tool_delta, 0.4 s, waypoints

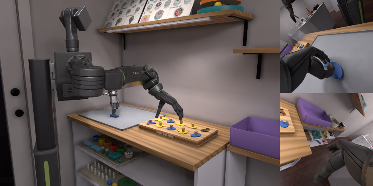R 118 262 890, 0 100 1, 98 0 -20, 81, tips 13 -10 103, 18 89 104, 3 90 105, -11 90 102, -24 88 86. L -209 433 1635, 0 100 0, -28 0 96, 26, tips 12 -20 104, 20 -59 105, 5 -59 105, -8 -34 55, -18 -33 50. Base. Camera 480, 0 18 98, 100 1 0

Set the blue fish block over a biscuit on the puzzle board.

R500500500 L500500516500500500487t500492500i500509500m500508500r499500500l500499499 B500500500
